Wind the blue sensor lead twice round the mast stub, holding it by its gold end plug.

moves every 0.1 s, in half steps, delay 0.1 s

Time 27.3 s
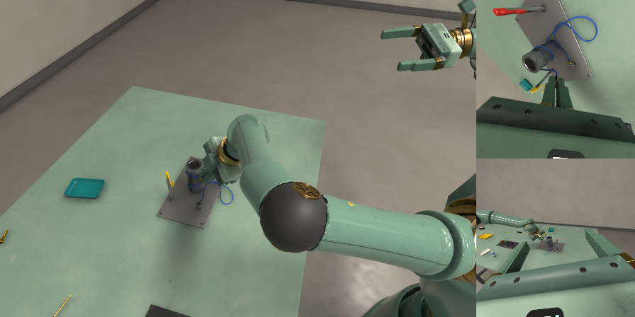C544 R586579429401511497495482598110e689612470 L479654396450585520544544422005e518587316

L561506506540438470500e495520484
L561506509541438471500
L560506511538438471500
L561508513540438470500
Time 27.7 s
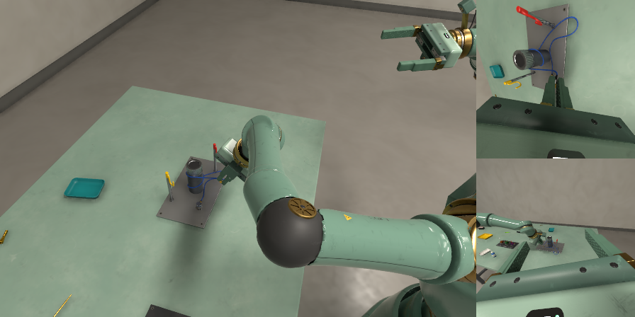C544 R586579429401511497495482598110e688612470 L491655398459588524580547464005e517592313

L559508514541438471500
L556508513539438472500
L557508515539438472500
L556508516539438472500e494524497
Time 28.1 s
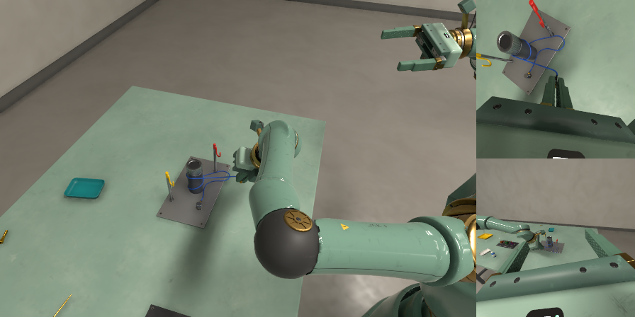C544 R586579429401511497495482598110e689612470 L503657400465588532593531517005e516595311

L553508515539440472500
L547508512534448475500e498508504
L530504508520468483500e500498507
Le500496504
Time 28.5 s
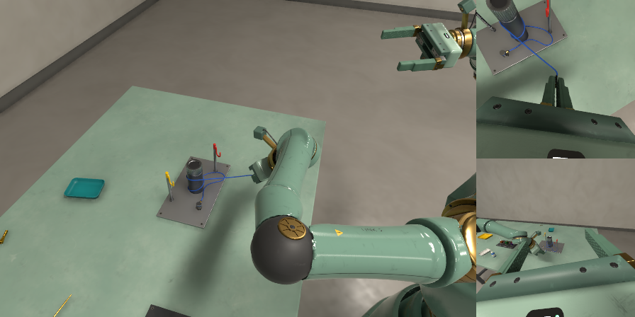C544 R586579429401511497495482598110e688612470 L514660404466584541581504559005e515599311

L502500499502498499500
hold
hold
hold
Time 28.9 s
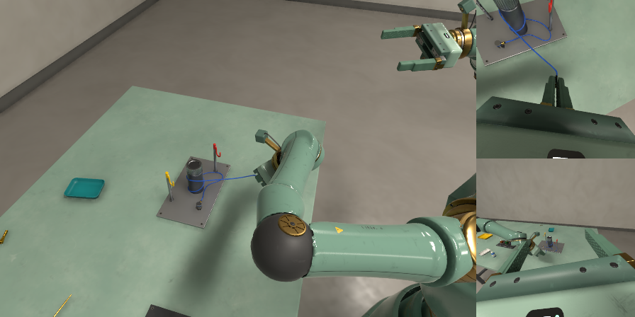C544 R586579429401511497495482598110e689612470 L515660404466584542577499563005e515598312

L500498500
hold
L502496499
hold
hold
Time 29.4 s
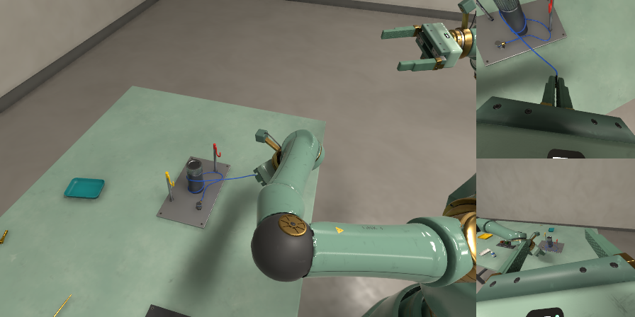C544 R586579429401511497495482598110e689612470 L515660404466584542577500563005e515598312

hold
L528506500
L557514499
L574518500e499484542
L576520499e506476550
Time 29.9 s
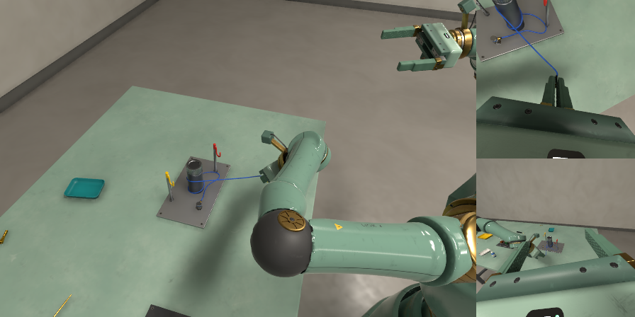C544 R586579429401511497495482598110e689612470 L521661404466584542577500563005e515598314

L574518500e505478555
L572518500e507484559
L563516500e511476558
L554514501e512482556
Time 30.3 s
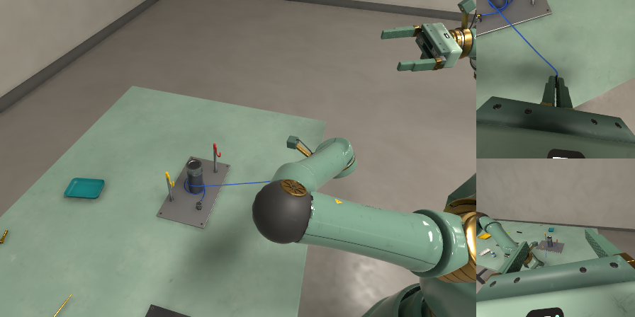C544 R586579429401511497495482598110e689612470 L536665404465584542577500564005e516593325

L546510503
L535510505
L504510511500498500500
L472510519503498501500
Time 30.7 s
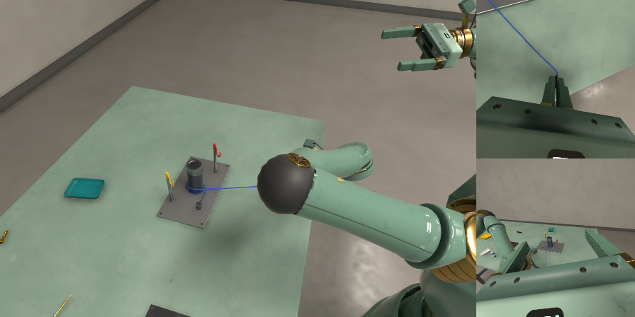C544 R586579429401511497495482598110e689612470 L546668405466584542577500564005e518591336

L450514522503498501500
L445516521504498502500
L447520517502496503500
L456522512
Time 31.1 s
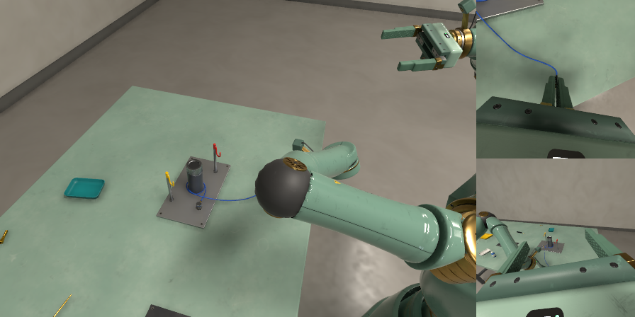C544 R586579429401511497495482598110e689612470 L537671409464583543576499565005e517593334

L466522509501498502500e501504506
L475524505503498501500e501500506
L486524504e501510509
L491522501
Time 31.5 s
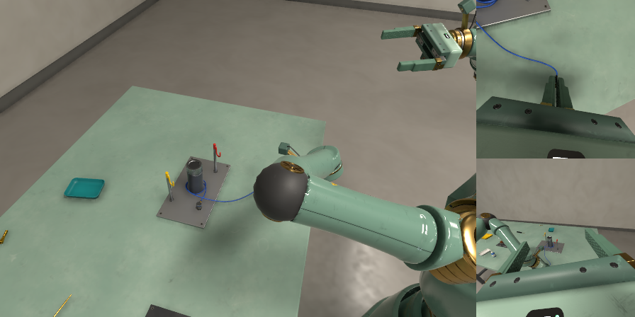C544 R586579430401511497495482598110e688612470 L530676412463582543575500566005e516595335

L497514499
hold
L502498499501498502500
hold
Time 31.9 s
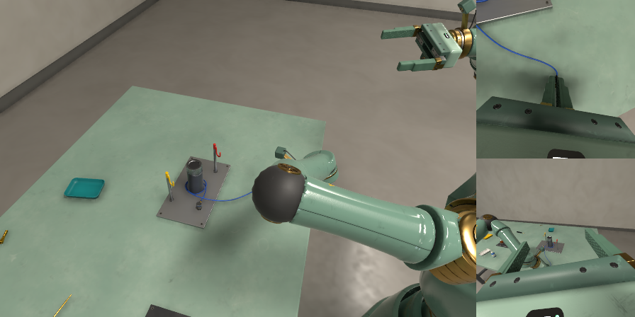C544 R586579429401511497495482598110e689612470 L528679412463582543575499566005e516597335

hold
L500500500500500500535
hold
hold
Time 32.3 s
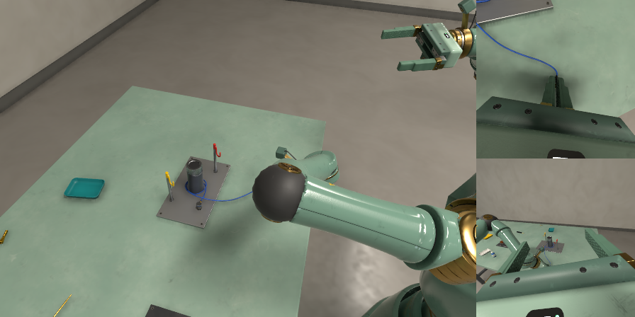C544 R586579429401511497495482598110e689612470 L528679412461582543574500567010e516597336

hold
L502494499
L505468497
L511436496
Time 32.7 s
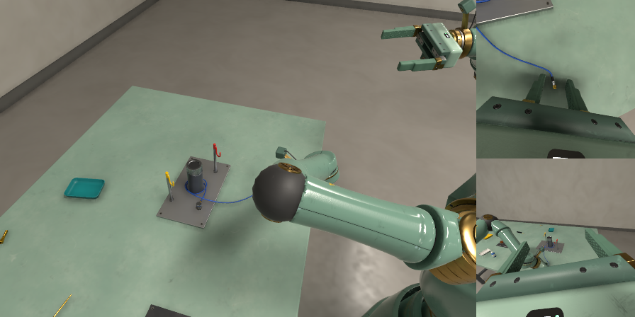C544 R586579429401511497495482598110e689612470 L529679412462582543574500567040e516597336

L522416494
L533414490
L543416486
L549420485
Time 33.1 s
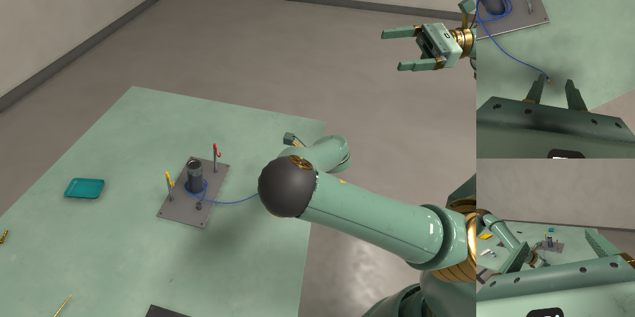C544 R586579429401511497495482598110e689612470 L533664411462582543574499567040e518588332

L554426482
L553434483
L535460489
hold
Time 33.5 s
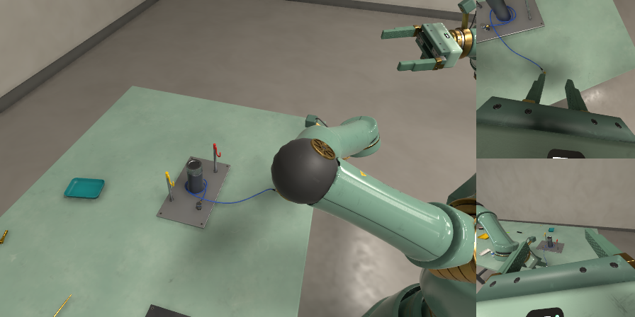C544 R586579429401511497495482598110e689612470 L544649407462582543574500567040e522578330

L502498499
hold
hold
hold
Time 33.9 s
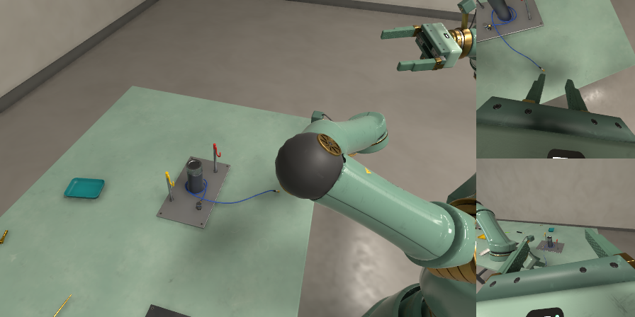C544 R586579429401511497495482598110e689612470 L545647407462582543574500567040e523576330

L500500500
hold
hold
hold
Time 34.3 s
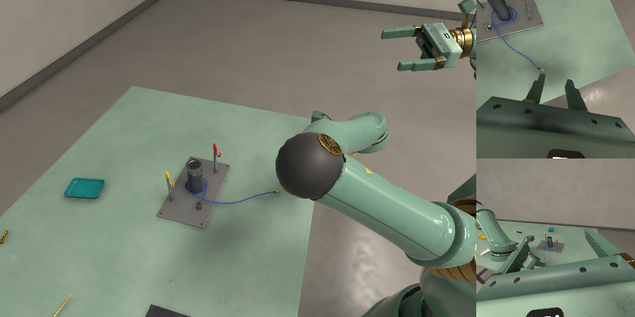C544 R586579429401511497495482598110e689612470 L545647407462582543574500567040e523576331

hold
hold
hold
hold
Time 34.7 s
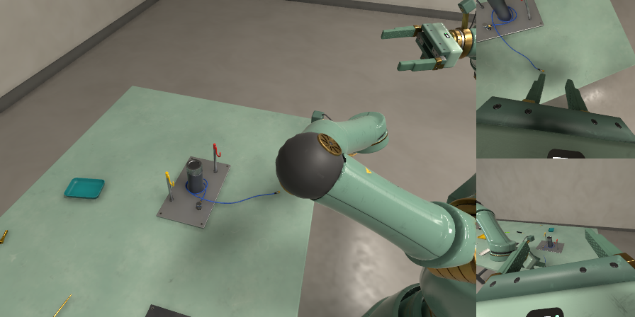C544 R586579429401511497495482598110e689612470 L545647407462582543574500567040e523576331

hold
hold
hold
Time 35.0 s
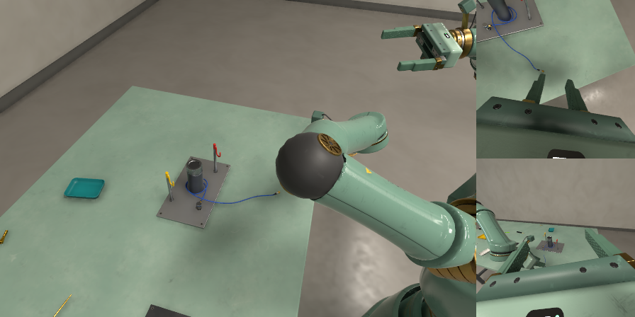C544 R586579429401511497495482598110e689612470 L545647407462582543574500567040e523576331

hold
hold
hold
hold
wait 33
done
